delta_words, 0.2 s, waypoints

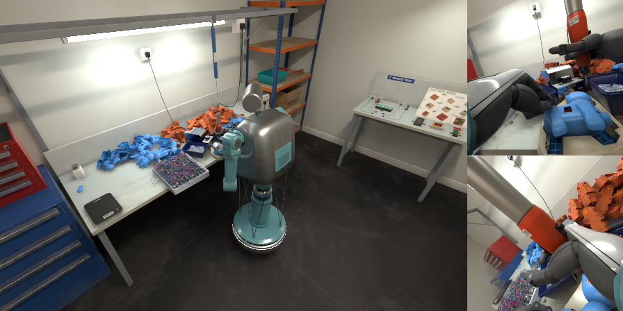R -174 929 1591, -70 -1 -72, -72 0 70, 13, tips 25 4 123, 20 34 105, 6 31 73. L -150 1024 1515, -20 70 68, 81 51 -28, 0, tips 14 -44 123, 22 -50 126, 4 -49 125. Base. Camera 1110, 0 59 81, 100 1 0

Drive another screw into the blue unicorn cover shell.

R right 2 down 2 near 2 tipaway 0 open 2t500500500i500500500m500503491 L down 4 tipaway 0 open 1t502497499i499505498m500503499 B500501500
